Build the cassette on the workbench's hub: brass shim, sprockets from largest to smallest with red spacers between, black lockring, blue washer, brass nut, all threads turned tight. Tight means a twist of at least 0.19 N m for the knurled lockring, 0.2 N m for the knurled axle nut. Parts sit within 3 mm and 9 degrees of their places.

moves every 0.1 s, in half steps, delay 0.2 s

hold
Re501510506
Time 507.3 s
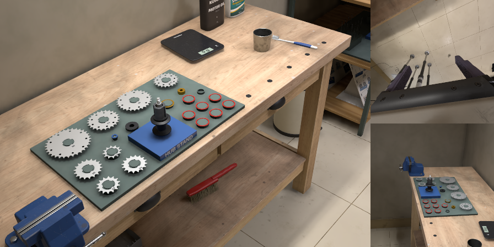C538 R666641525501600500580500560110e707616453

Re504526514
hold
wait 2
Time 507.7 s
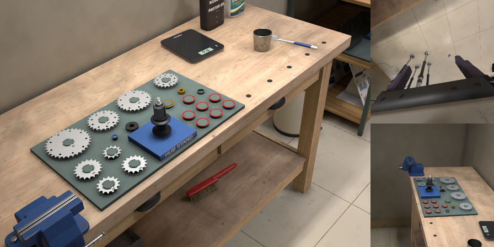C538 R666642525501600500580500560110e707619454

hold
B503503501
B509508503
B517515507
B524522510
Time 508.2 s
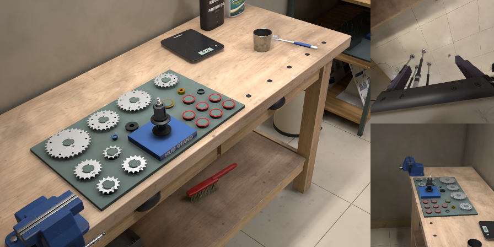C538 R665641525501600500580500560110e707619454

B531528512
B536533514
B541537516
B544540517
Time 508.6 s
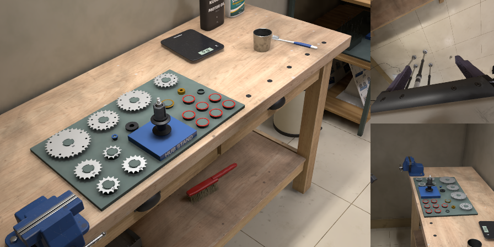C538 R649641527500600500579500562110e693619458

B545542518
B545542518
B545541517
B543539517
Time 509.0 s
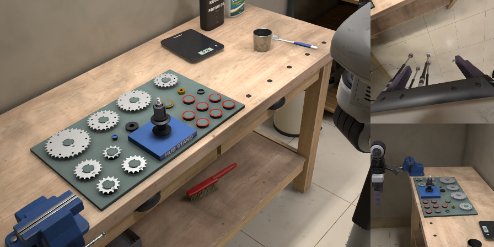C538 R617642531501600500576500566110e664619464

B539536516
B535532514
B529527511
B523521509
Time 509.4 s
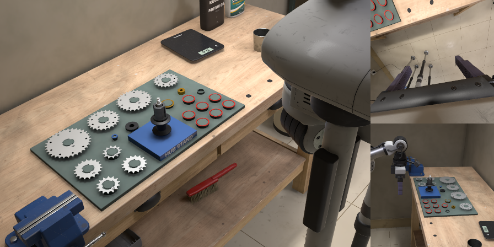C538 R585642533501600500572500569110e636619468

B516514506
B508507503
hold
hold
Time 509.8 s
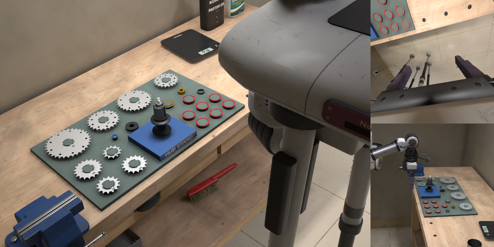C538 R567641533501600500570499571110e619619470

hold
hold
R496502500500500500460
R481510501500500500460e496484500
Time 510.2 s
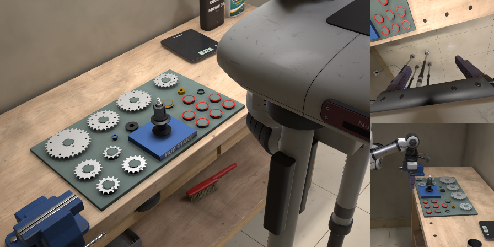C538 R567641533501600500570500571110e619619470

R458522502500500500460e487464501
R431534505500502500460e479460513
R412546506500504500471e473480535
R403550506e468496552
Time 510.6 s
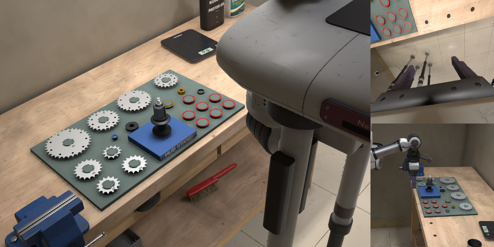C538 R562644534501600500570500571086e618616470

R401552506501502502500e464502558
R399550507501502502500e459504563
R401552507e453506565
R401552507500502500500e447506565
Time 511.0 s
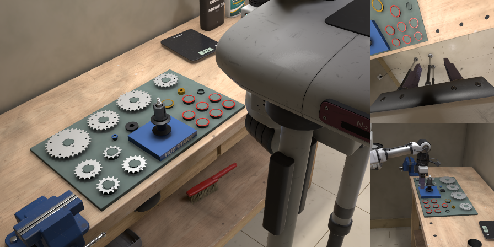C538 R542654535501600500572499570057e611613480

R401552507501504502500e444508562
R399552507e437510563
R401552507501502502500
R401552507500502500500
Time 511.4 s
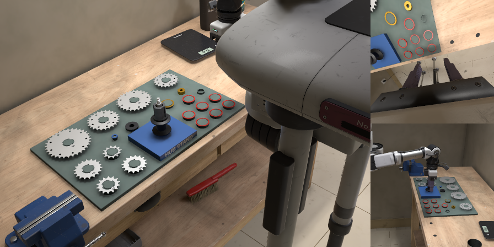C538 R521665537501600500573499568057e599614494

R401552507
R401550507501502502500e419518551
R401552507501504502500e417518545
R401552507e412524543
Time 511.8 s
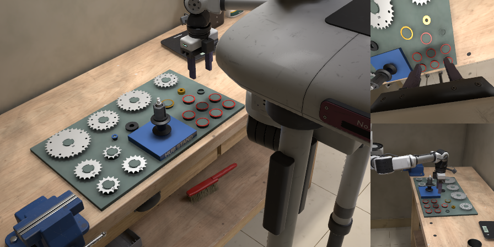C538 R500676539501600500574499567057e584618508

R404552508501502502500e414528538
R426556505e432532528
R452558505e454532519
R476546504e476522510
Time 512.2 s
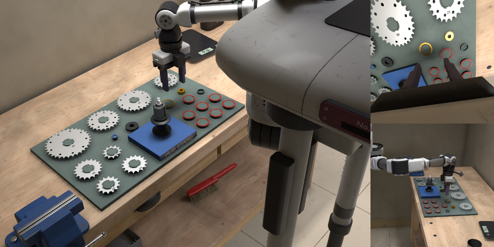C538 R479688540501600500575500566057e565623517

R490528502e489512505
R500516500500502500500e501512502
R502508499e503508501
R500504500500500500500e500502500
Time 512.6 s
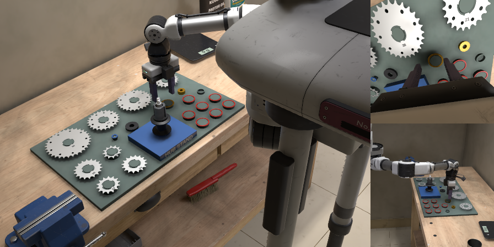C538 R472697541500600500575500566057e559628520

R500500500
hold
hold
hold
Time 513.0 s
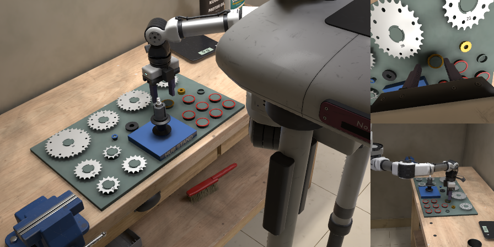C538 R472699541500600500576500565057e559629520

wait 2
R508516503
R515530505
R512530504
R505522502
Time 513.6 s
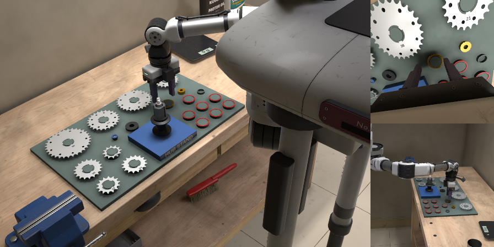C538 R473699541500600500576500565057e559629520

R502516499
hold
R500502500
R501500502500500500468
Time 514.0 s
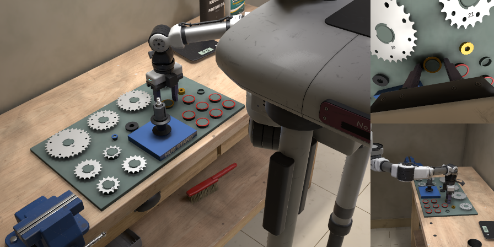C538 R474705542500600500576500565057e560632520

hold
R500500500
hold
hold
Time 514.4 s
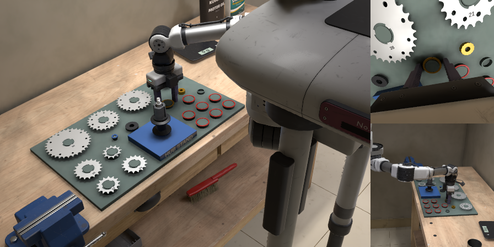C538 R474705542500600500576500565047e560632520

hold
R500496500
R499478498
R500456494e507474495
R499434472e510460492
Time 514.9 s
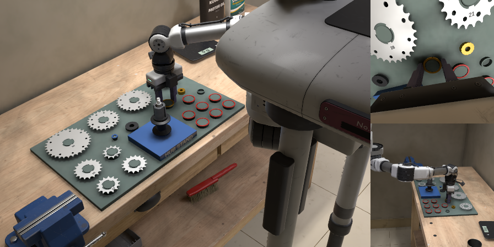C538 R474704542500600500576500565044e560632520

R498422449e508450488
R498418432e509446485
R498418427
R499418425
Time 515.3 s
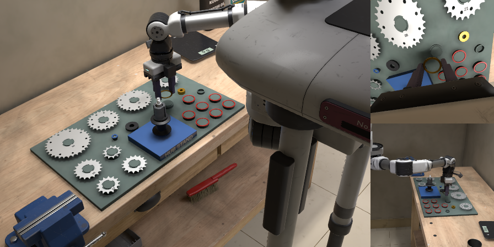C538 R474688532500600500576500565044e562622517

R498418423
R496424417e498482494
R497436415e495492498
R498464416e493490499
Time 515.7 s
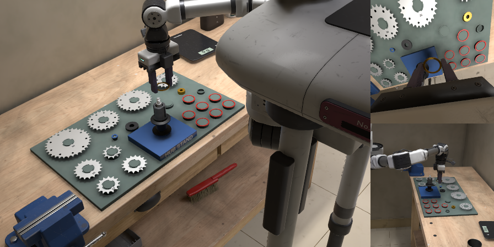C538 R473672518500600501576500565044e563615515

R496492424e487488499
R496520450e491500504
R497538477e496514506
R500538496e500516506
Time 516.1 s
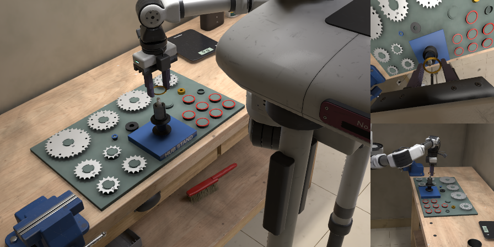C538 R473667501500600501576499565044e562612515

R500526500
R500514500
R500508500
R500504500
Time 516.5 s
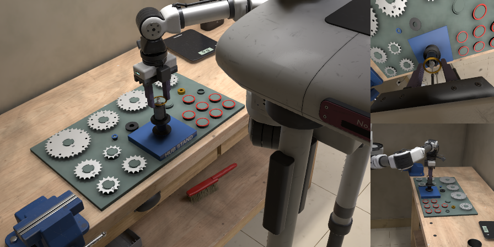C538 R472673500500600500576500565044e561614516

hold
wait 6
R503500501
hold
hold
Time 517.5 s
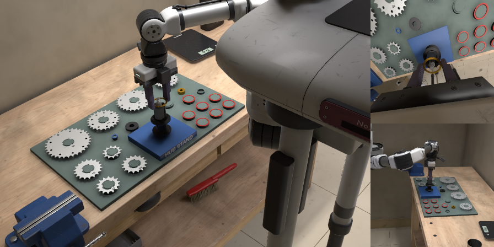C538 R472674500500600500576500565044e561615516

hold
R498502501
R498506501
R498510501
R498510501
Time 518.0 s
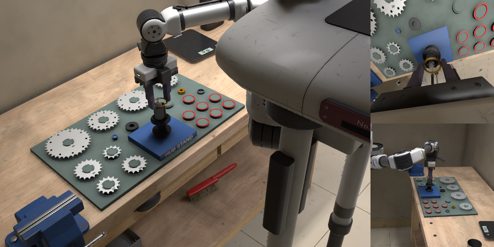C538 R473675500500600500576500565044e561615516

R498508501
R500506500
R500506500
R500504500
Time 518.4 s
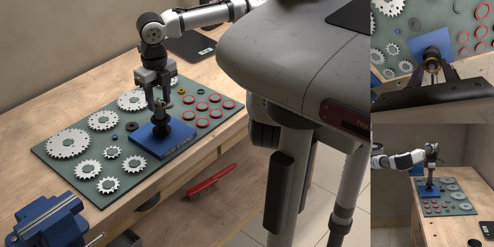C538 R472676501500600500576500565044e561616516

R500506500
R500510500
R502512499
R502512499
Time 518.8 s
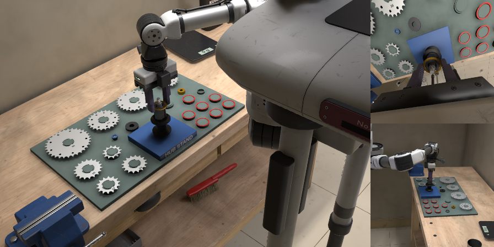C538 R472677500500600500576500565044e561617517

R500512500
R501512502
R501512502
R502510499
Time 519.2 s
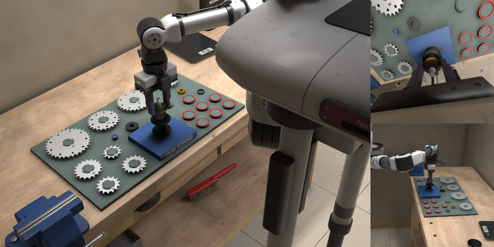C538 R472680500500600500576500565044e560618517

R502512499
R502512499
R500512500
R500512500
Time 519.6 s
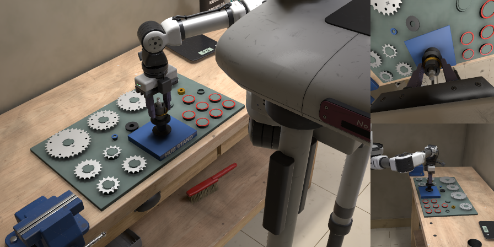C538 R472683500500600500576500565044e560620517

R500512500
R502510499e502498499
R502510499e499496498
hold
